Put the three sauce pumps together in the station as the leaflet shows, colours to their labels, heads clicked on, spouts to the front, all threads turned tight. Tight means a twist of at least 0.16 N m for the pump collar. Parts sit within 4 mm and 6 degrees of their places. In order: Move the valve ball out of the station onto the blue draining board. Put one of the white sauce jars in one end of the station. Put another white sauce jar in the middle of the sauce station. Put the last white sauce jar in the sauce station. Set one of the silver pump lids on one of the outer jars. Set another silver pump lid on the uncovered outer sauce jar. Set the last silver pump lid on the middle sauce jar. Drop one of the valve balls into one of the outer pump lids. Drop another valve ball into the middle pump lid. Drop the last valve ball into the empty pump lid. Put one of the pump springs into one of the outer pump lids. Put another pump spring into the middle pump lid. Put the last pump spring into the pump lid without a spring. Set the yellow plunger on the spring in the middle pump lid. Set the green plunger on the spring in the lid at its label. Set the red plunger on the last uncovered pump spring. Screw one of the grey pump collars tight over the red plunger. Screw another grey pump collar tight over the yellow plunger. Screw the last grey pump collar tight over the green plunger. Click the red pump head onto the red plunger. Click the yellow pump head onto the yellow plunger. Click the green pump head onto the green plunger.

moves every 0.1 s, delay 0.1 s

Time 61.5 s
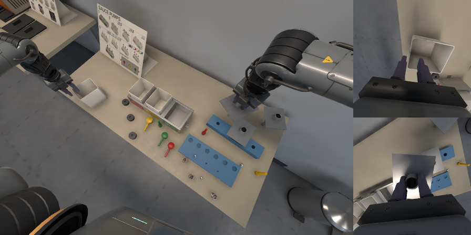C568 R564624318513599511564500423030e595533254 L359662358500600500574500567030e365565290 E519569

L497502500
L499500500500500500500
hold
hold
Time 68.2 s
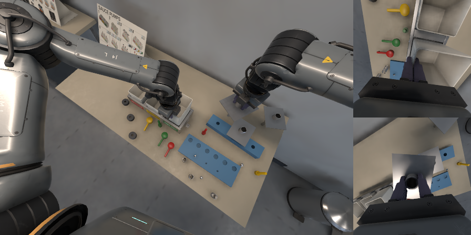C568 R564624318513599511564500423030e595533254 L492654319502600503557497582006e426550318 E519569

L500521500
L500526500e509513502
L500529500
L501525500
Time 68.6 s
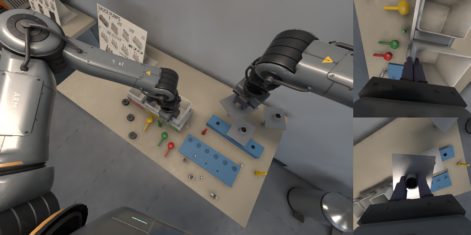C568 R564624318513599511564500423030e595532253 L492664319502600503557497582006e429555319 E519569

L500519500
L500514501
L500510501
L500505500
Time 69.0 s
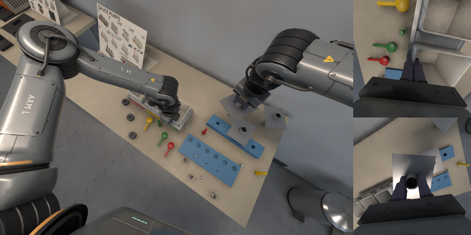C568 R564624318513599511564500423030e595532253 L493672319502600503557497582006e431560320 E519569

L500501500
hold
hold
L500501500500500500513
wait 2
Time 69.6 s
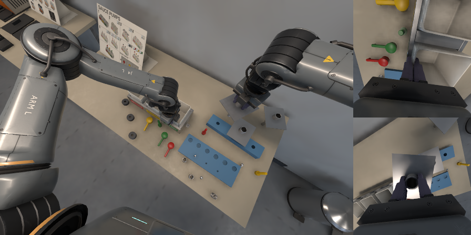C568 R564624318513599511564500423030e595532253 L493673319502600503557496582006e431560320 E519569

hold
hold
hold
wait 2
R487494503500497500500 L500487500
